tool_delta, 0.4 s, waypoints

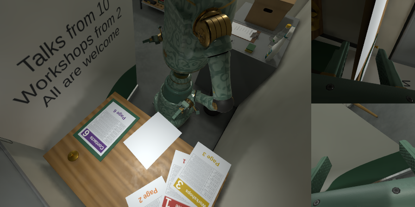R -70 826 1112, -88 45 16, 41 53 74, 110. L 126 855 384, -69 26 -67, -18 -97 -18, 44. Base. Camera 861, 0 87 50, 100 -1 0

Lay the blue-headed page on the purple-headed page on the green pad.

R500500500 L500507526501500500500 B500500500
